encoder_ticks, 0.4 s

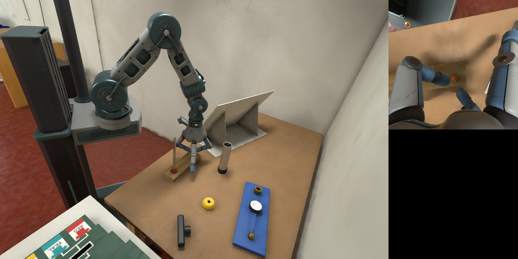R joints 93 -85 36 124 0 21 16, 365 -210 774, 0 0 -100, 92 -40 0, 24, tips 0 -21 128, 124 0 138, 0 22 127, -123 0 138. Torso joints 587. Base. Camera 34 -854 1372, 38 75 -54, 91 -41 8
3103,1082,2452,3458,2050,2283,2228,24,0,-21,128,124,0,138,0,22,127,-123,0,138,587,0,0,2048

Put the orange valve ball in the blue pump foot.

3102,1081,2459,3457,2051,2276,2231,25,0,-21,128,124,0,138,0,22,127,-124,0,138,587,0,0,2048
